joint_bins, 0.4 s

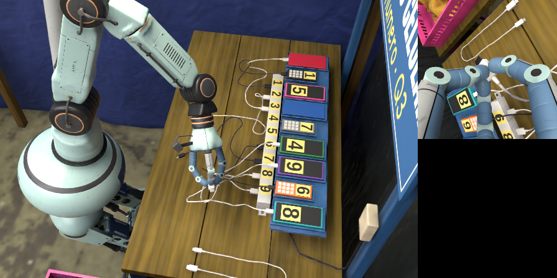R joints 14 3 131 116 -44 125, 314 -254 207, 2 -68 -73, -2 73 -68, 6, tips 0 -6 141, 13 2 144, -14 2 144. Torso joints 243. Base. Camera 223 -912 1232, 8 61 -78, 99 -15 -1

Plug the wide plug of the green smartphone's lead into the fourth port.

105 100 147 112 132 138 0 128 128 128 128 128 128 128 128 128 128 128 128 128
